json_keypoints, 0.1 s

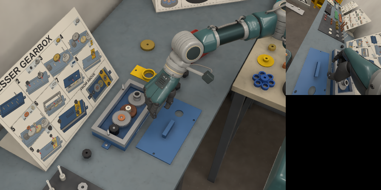R 453 -118 98, 0 -1 -100, 32 95 -1, 24, tips 15 19 125, 15 72 126, 6 43 74, -10 41 66, -22 39 60. Base. Camera 171 486 1043, 30 -53 -79, -87 -50 0
{"arm": {"points": [452.8, -116.6, 217.6, 446.0, -138.3, 97.7, 460.3, -96.7, 97.4], "thumb": [15.0, 18.9, 124.6], "index": [15.0, 72.4, 125.6], "middle": [6.2, 43.5, 73.8], "ring": [-10.2, 40.6, 66.1], "little": [-21.8, 39.5, 59.9]}, "base": [0.0, 0.0, 0.000]}

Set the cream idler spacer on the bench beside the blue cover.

{"arm": {"points": [491.4, -113.7, 219.7, 479.5, -127.5, 99.7, 503.9, -101.1, 99.7], "thumb": [15.0, 24.3, 124.6], "index": [15.0, 66.5, 125.1], "middle": [6.1, 43.5, 74.0], "little": [-21.5, 39.5, 60.0]}}
